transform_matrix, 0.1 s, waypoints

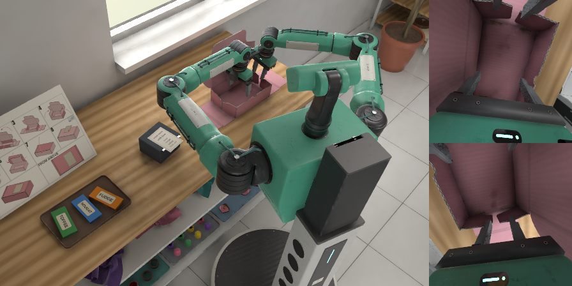R 670 -205 74, 15 3 -99, 93 33 15, 40. L 620 -81 70, 5 -13 -99, -94 -35 0, 89. Base. Camera -606 701 1293, 59 -33 -74, -43 -90 5
right matrix: -0.328 0.933 0.149 0.670 0.944 0.327 0.035 -0.205 -0.016 0.152 -0.988 0.074; gripper: 0.040
left matrix: 0.350 -0.935 0.055 0.620 -0.926 -0.354 -0.132 -0.081 0.143 -0.005 -0.990 0.070; gripper: 0.089
base: 0.000 0.000 0.000

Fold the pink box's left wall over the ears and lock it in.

right matrix: -0.331 0.935 0.125 0.671 0.943 0.330 0.027 -0.205 -0.016 0.127 -0.992 0.060; gripper: 0.042
left matrix: 0.359 -0.932 0.052 0.597 -0.922 -0.363 -0.132 -0.036 0.142 0.000 -0.990 0.110; gripper: 0.049
